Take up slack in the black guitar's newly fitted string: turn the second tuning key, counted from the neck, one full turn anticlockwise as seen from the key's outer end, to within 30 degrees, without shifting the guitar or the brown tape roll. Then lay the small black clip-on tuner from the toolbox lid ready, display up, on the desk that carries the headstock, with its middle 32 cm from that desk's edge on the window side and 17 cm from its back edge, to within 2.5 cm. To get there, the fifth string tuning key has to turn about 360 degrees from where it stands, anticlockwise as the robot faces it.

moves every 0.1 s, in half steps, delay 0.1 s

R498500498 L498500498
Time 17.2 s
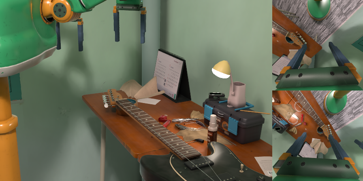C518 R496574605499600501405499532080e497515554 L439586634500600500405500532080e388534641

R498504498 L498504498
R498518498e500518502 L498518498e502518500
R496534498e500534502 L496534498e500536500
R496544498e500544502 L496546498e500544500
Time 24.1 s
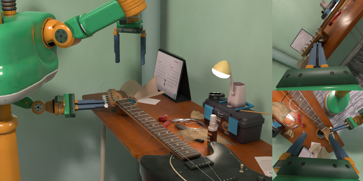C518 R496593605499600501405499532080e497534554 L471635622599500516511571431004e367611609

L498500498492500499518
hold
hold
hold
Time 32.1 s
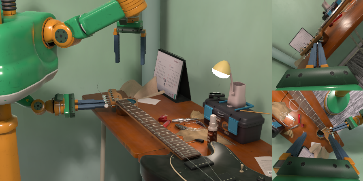C518 R496593605499600501405499532080e497534554 L471635622599500516512567427008e368608615

hold
L498500498502500500500
L498500500533500505500
L498498500573500511500
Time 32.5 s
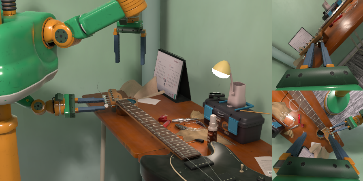C518 R496593605499600501405499532080e497533554 L471635622599500516512567427022e368608615

L500498500577500511500
L502500500555500509500
L506500499541500506500
L506500499537500505500
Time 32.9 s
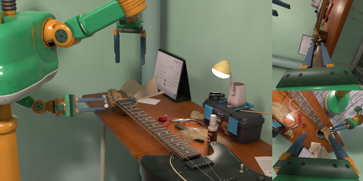C518 R496593605499600501405499532080e497533554 L472635622599500516506594466022e368609613

L504498500553500509500
L500500500578500513500
L498500500592500513500
L498498500594500515500
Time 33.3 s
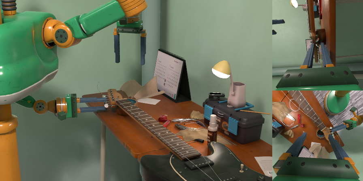C518 R496593605499600501405499532080e497533554 L473635622599500516499600509022e369610611

L498498498565500512500
L498500498526500504500
L498500500506500499500
hold
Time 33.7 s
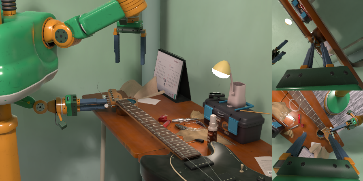C518 R496593605499600501405499532080e497533554 L473635622599500516491584553023e369610609

L498500498500500500487
hold
hold
hold
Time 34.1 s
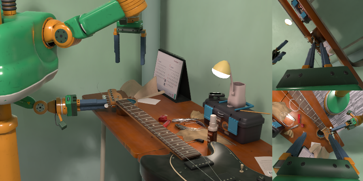C518 R496593605499600501405499532080e497533554 L473635622599500516491584554017e369610610

L498498498498500500500
L498498498469500495500
L498498498431500488500
L498498498410500486500
L498498498404502485500
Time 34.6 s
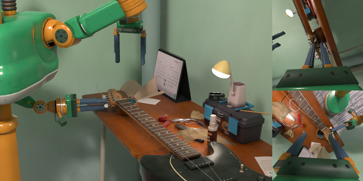C518 R496593605499600501405499532080e497534554 L473635622599500517496597522017e369610610

L498500498402502483500
L498500498404500485500
L498500498429500489500
L498500496463500493510
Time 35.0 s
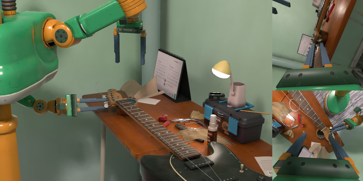C518 R496593605499600501405499532080e497534554 L473635622599500516508588454017e370609614

L498500496486500497505
hold
hold
L498500500502502502500
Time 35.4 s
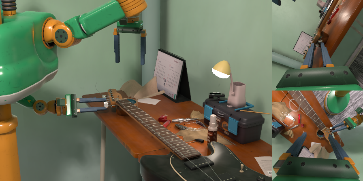C518 R496593605499600501405499532080e497534554 L473635622599500516510582444022e370608614

L498500500533502505500
L498498500573500511500
L500498500598500515500
L498500498602500515500
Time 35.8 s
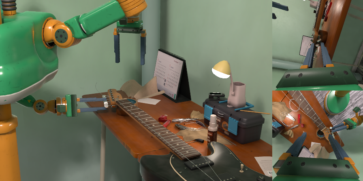C518 R496593605499600501405499532080e497533554 L473635622599500516504597477022e369609614

L498500498602500515500
L498498500602500516500
L498498500571500511500
L498500498530500503500
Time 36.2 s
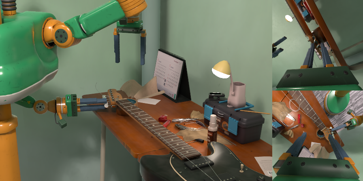C518 R496593605499600501405499532080e497533554 L473635622599500516492587549022e369610611

hold
hold
L498500498498500500478
hold
hold
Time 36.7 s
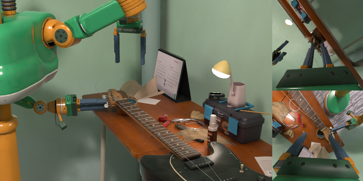C518 R496593605499600501405499532080e497534554 L473635622599499516492583555022e369610610

hold
L498498500488500497500
L498498498451500493500
L498498498416500486500
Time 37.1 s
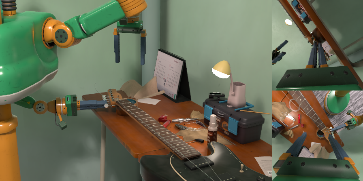C518 R496593605499600501405499532080e497534554 L473635622599500516492585552004e369610610

L498498498404500483500
L498498498402500485500
L498500498402502485500
L498500498412502486500
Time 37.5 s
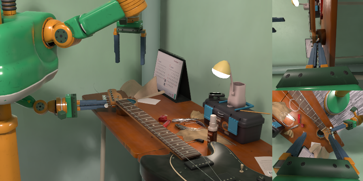C518 R496593605499600501405499532080e497533554 L473635622599500516502599486004e369609613

L498500498445502491500
L498500498476500496510
hold
hold
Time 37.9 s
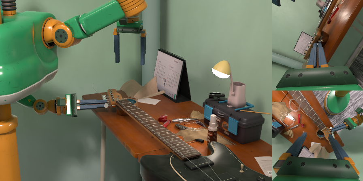C518 R496593605499600501405499532080e497534554 L473635622599500516509583445012e370608614

hold
hold
hold
R528504499504510496500 L488500497
R558510499505520491495 L476500496
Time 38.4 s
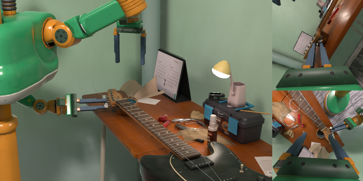C518 R497593605500600501405499533080e497533554 L473635622599500516509583445014e370608614

R576514497507528489500 L463498495
R584514496509532487493 L451498497
R586514494509534487500 L444498501
R584514494509534485492 L444498507
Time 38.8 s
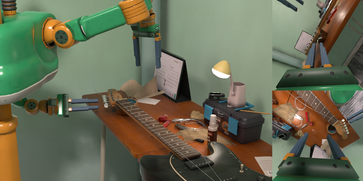C518 R514597605507600505415503552068e499539552 L464635622599501516509583444014e362608615

R580516494508534483500 L453498510
R576514495508534483492 L467498513
R570514495509536485500 L483500510
R566514496509536485494 L494500503
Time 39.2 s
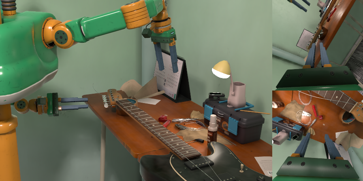C518 R531600603518598508431507572052e500542551 L455635624599501516509583445014e353606617

R564514494509534485500
R560514492509534485496
R554514493509534485500
R550512493509534485500
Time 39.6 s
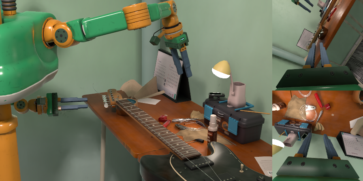C518 R545604602530595507453508588042e501544553 L455635624599500516509583445014e353606618

R546512494509534487500
R541514492511534487500
R537514492509534485500
R533514491509534487500
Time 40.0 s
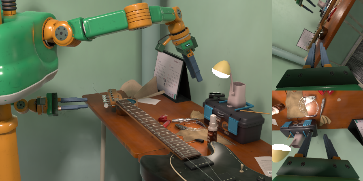C518 R555607600540592504477506597042e502544556 L455635624599500516509583445014e353606618

R527512491509532487500
R521512492509530487500
R519512488505522491500
R517512486504514496500
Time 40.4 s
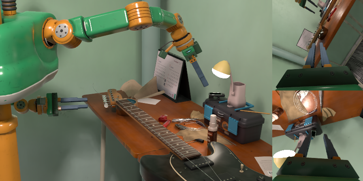C518 R562611597549587498502501600042e502545560 L455635624599500516509583445014e353606618

R511508491
R502502496502502498500
hold
hold
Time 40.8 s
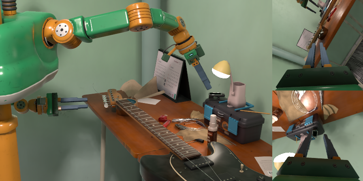C518 R563612596550587498506500600042e502545560 L455635624599500516509583445014e353606618

hold
R498498498
hold
L498500500
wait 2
R503508494
R511516489
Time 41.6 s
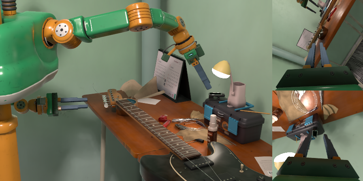C518 R563612596550587498505500600042e502545560 L455635625599500516509583445014e353606618

R513522489 L498500498
R513524491500498500500
R511522493
R510518495
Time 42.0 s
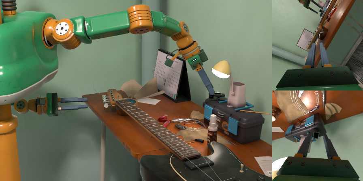C518 R567617594550587498505500600042e503547561 L455635624599500516509583445014e353606618

R506514497
R502510500
hold
hold
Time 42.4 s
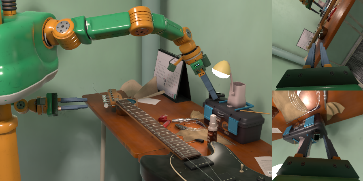C518 R569620594550587497505500600042e503549564 L455635624599500516509583445014e353606618

R498498496500500500474
hold
hold
hold
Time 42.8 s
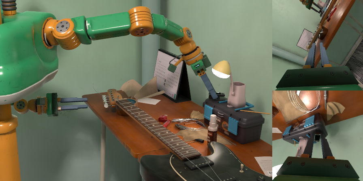C518 R569620593550587497505500600021e503549564 L455635624599500516509583445014e353606618

hold
R496498498500500500492
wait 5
R494496497
hold
hold
